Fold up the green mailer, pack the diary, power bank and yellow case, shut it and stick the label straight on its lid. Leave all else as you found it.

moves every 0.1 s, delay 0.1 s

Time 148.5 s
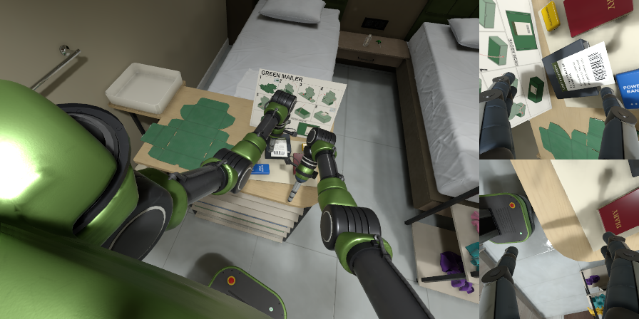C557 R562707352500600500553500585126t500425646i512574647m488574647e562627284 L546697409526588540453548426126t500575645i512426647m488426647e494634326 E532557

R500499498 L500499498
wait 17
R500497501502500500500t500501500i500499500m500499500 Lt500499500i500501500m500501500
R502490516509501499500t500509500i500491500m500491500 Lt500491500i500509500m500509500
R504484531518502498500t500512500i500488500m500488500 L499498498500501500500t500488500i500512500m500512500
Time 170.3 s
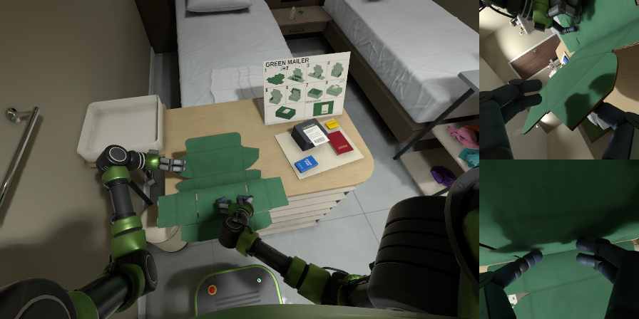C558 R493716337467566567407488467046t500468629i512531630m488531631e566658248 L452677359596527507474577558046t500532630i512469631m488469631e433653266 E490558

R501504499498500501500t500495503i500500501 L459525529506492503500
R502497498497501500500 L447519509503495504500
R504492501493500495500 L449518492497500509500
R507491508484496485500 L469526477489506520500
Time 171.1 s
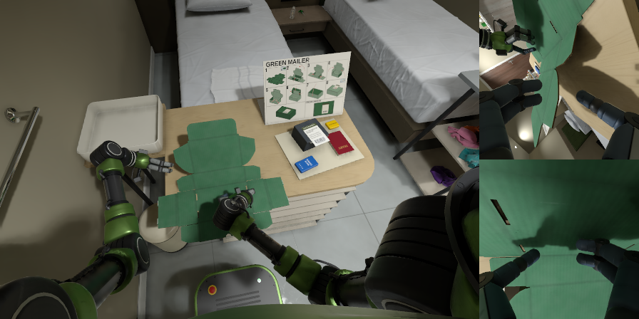C558 R497713341482589542409501459049t500465631i512531631m488531631e553659255 L434698358579561498449568552046t500532630i512469631m488469631e433652269 E490558

R510497522466483480500 L512546465485510541500
R507497514477488488500 L508529476490506528500
L504514487
hold
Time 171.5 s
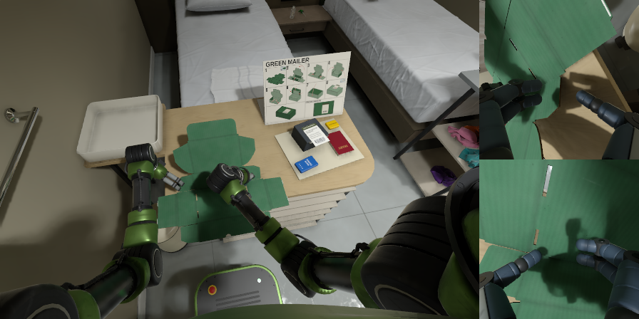C558 R500713346498600507418502443047t500467630i512531631m488531631e543657267 L437712347547586479429551549046t500532630i512469631m488469631e439654264 E490558

L501500498500501501500
hold
hold
hold
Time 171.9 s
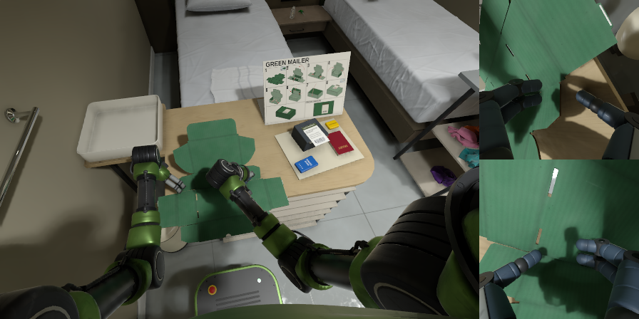C558 R500713347499600505418502443047t500467630i512531631m488531631e542657268 L437713347545587479428549549046t500532630i512469631m488469631e440654265 E490558

hold
L501500498
R501500498 L502500498
hold
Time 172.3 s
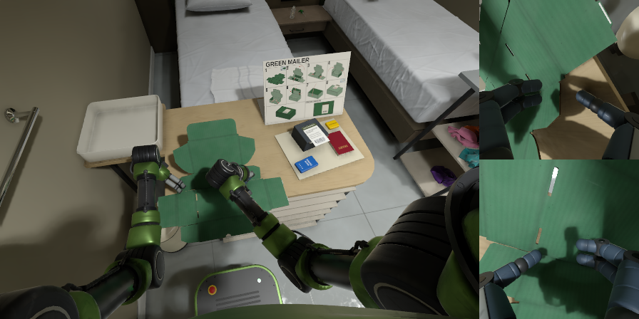C558 R500713347499600505418502443047t500467630i512531631m488531631e543657268 L437713346545587478428549549046t500532630i512469631m488469631e440654264 E490558

hold
L501499499
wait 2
R501506499
R501513500 L502500500
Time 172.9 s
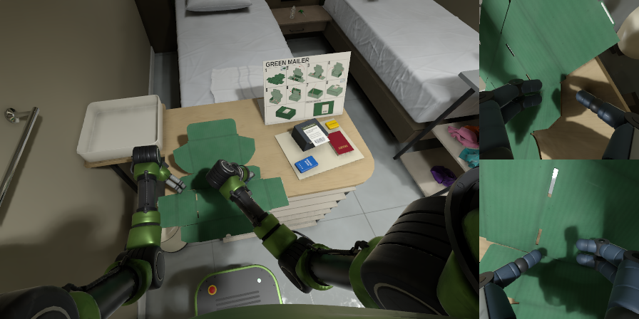C558 R500713346499600505418502443047t500467630i512531631m488531631e543657267 L437713346545587478428549549046t500532630i512469631m488469631e440654264 E490558

R501516500 L511500501
R500515500 L520501503
R500513499 L528501503
R501512499 L529500501500499500500
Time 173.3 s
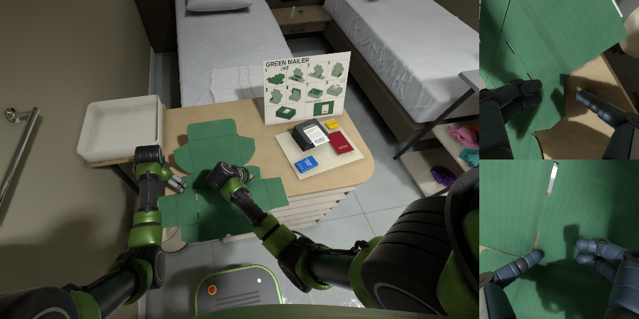C558 R500718347499600505418502443047t500467629i512531630m488531631e542657268 L441713347545587478428549549046t500532630i512469631m488469631e441654265 E490558

R501512499 L524496493500496499500
Rt500501501i500501502 L517491483501492498500
L513486477502488497500
Ri500501503m500500501 L515484474503486497500
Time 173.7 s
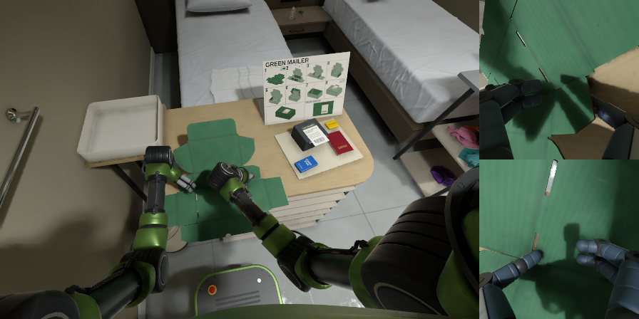C558 R500718348499600506418502443047t500467628i512531629m488531630e542657269 L448712345547586482426550546047t500533630i512469631m488469631e443656260 E490558

Rt500501502 L520485477503485496500t500499500
L525487481502484496500
Ri500502504m500500502 L528489488502484495500
R501511499499500500500t500502503 L531491494502483495500
